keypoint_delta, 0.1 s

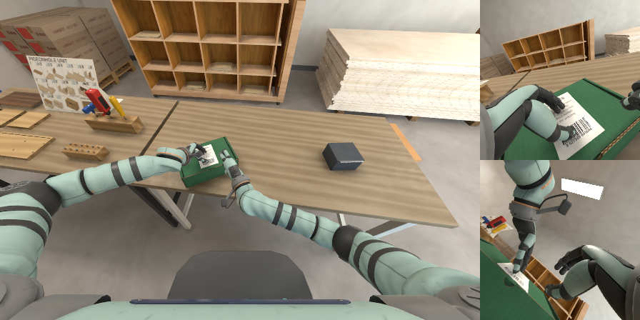R -65 486 388, -38 50 78, -22 -87 45, 30, tips 13 18 105, 18 60 105, 3 61 105. L -149 520 436, 49 85 20, 30 6 -95, 35, tips 13 -15 104, 17 -63 105, 5 -62 104. Base. Head 0 49. Camera 610, 0 78 62, 100 0 0

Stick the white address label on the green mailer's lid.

R500500500501505498499497502t500499499i500500500m500500500 L502508496499502502495499510t500500500i500500500m498498501 B500500500
